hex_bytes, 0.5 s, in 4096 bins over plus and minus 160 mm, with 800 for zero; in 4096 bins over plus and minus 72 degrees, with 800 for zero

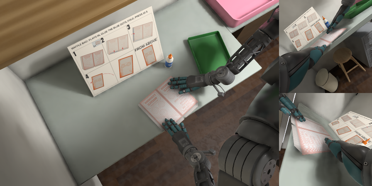R 258 1222 478, -17 98 3, -98 -17 8, 30, tips 55 104 74, 26 143 98, 4 155 100, -18 145 97. L 194 1223 219, -9 99 14, 48 16 -86, 32, tips 55 -104 74, 27 -145 95, 4 -157 98, -18 -146 96. Base. Camera 2070, 0 94 35, 100 0 0

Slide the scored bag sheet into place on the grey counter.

8B66B27E08057DA912D348008008008048127D68067DB8198057FD8007377A082680882C915D5180080080080C80D80A7F581881F800800800800800800
